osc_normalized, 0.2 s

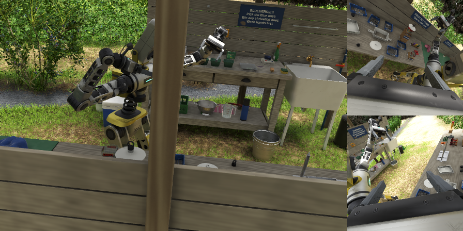R 297 -311 549, 39 83 -39, 90 -43 -1, 110. L 386 211 546, 3 -85 -52, -87 -28 40, 110. Base. Camera 1129 -1475 1012, -44 78 -44, 85 52 8

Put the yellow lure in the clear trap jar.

[0.000, 0.000, 0.000, 0.000, 0.000, 0.000, -1.00, 0.000, 0.000, 0.000, 0.000, 0.000, 0.000, -1.00, 0.000, 0.000, -0.197]
